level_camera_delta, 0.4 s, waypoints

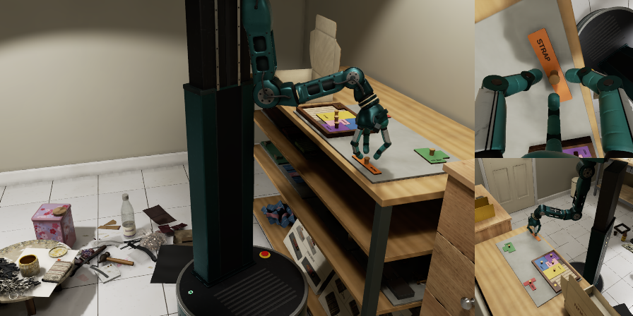R 405 623 1358, 0 100 0, -82 0 58, 38, tips 0 -27 152, 24 14 152, -23 13 152. Base. Camera 675, 0 42 91, 100 1 0

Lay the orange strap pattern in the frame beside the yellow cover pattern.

R500521500500500500471t500515499i486492498m514492498 B500500500
